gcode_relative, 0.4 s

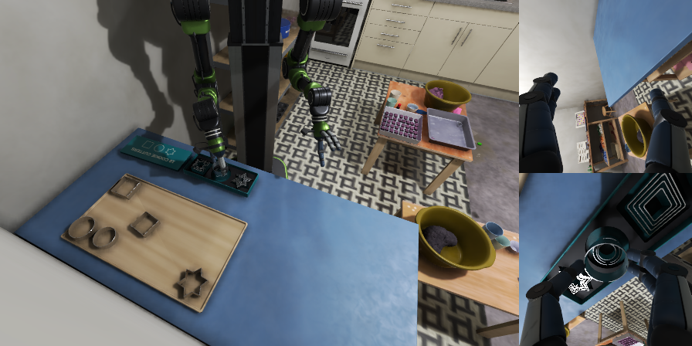R 403 -154 871, 1 0 -100, -91 -41 -1, 58, tips 0 -38 145, 12 37 146, -12 38 146. L 421 274 941, 94 14 -32, -31 -5 -95, 126, tips 0 75 145, 12 -74 147, -12 -74 147. Base. Camera 1058 -22 1612, -64 3 -77, 3 100 1

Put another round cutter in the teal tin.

T1 G91 G1 X0.2 Y0.0 Z-1.7 A0.0 B0.0 C0.0 S42.9
